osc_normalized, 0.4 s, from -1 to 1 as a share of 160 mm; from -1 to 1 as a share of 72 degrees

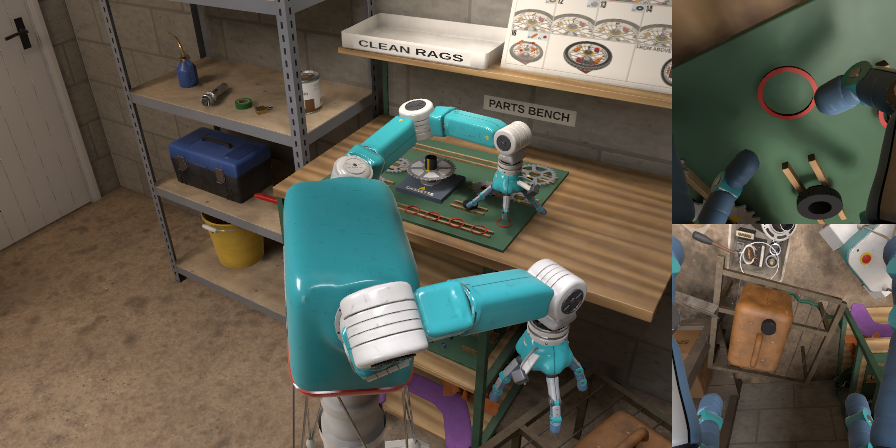R 294 -384 1002, 0 0 -100, 0 100 0, 126, tips 0 -73 123, 72 0 123, 0 72 123, -72 0 123. L 460 291 905, 0 1 -100, -36 -93 -1, 48, tips 0 30 111, 94 0 111, 0 -31 111, -94 0 110. Base. Camera -39 -1076 1824, 3 84 -55, 99 -9 -7

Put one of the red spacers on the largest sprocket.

[0.000, 0.000, 0.000, 0.000, 0.000, 0.000, -1.00, 0.000, 0.000, 0.000, 0.000, 0.000, 0.000, 0.000, 0.000, 0.000, 0.000, 0.000, 0.000, 0.004, -0.008, -0.004, 0.000, 0.004, -0.005, 0.24, 0.000, 0.000, 0.000, 0.000, 0.000, 0.000, 0.000, 0.000, 0.000, 0.006, 0.000, 0.006, 0.000, 0.000, 0.000]
